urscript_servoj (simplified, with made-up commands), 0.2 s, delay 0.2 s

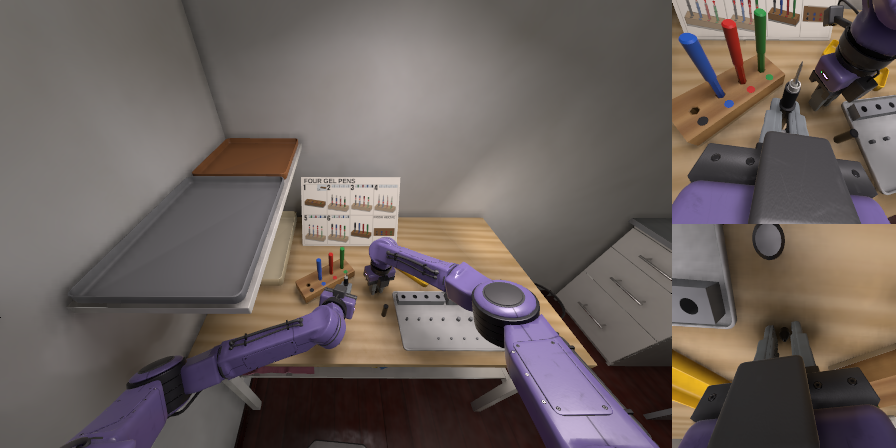R joints 79 11 70 49 -62 -78 -138, 611 -108 774, 0 0 -100, -32 95 0, 21. L joints 35 27 111 108 -32 75 -135, 546 3 871, 84 -21 -50, -24 -97 0, 11. Torso joints 767. Base. Camera 135 6 1492, 76 5 -65, 7 -100 0
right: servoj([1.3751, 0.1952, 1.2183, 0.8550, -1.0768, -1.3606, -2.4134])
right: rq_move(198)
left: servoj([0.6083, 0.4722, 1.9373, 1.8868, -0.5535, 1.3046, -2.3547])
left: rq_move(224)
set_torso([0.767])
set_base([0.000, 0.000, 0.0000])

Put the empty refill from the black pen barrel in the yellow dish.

right: servoj([1.4341, 0.2379, 1.2297, 0.9426, -1.0560, -1.4108, -2.3608])
right: rq_move(211)
left: servoj([0.6083, 0.4721, 1.9370, 1.8876, -0.5543, 1.3056, -2.3550])
left: rq_move(254)
set_base([0.000, 0.000, 0.0004])
